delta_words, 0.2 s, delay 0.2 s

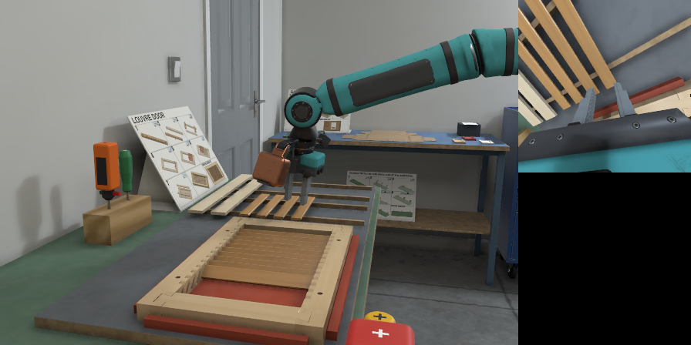R 89 302 1182, -6 99 16, 84 14 -53, 33. Camera 387, 0 20 98, 100 0 0

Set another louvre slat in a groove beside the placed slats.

R right 26 down 12 away 87 tipnear 8 ccw 16 tipright 5
